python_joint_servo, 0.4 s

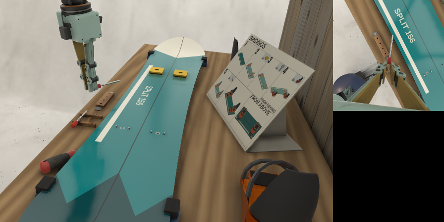R joints 81 30 113 6 31 -50, 161 -709 74, 7 -10 -99, -60 -80 4, 12. Torso joints 20. Base. Camera -760 -1088 483, 88 11 -46, 15 -99 7
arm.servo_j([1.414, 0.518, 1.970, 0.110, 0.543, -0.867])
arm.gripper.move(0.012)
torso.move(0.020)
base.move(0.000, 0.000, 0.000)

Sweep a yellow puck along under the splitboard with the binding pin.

arm.servo_j([1.261, 0.523, 1.968, 0.050, 0.532, -0.249])
arm.gripper.move(0.000)
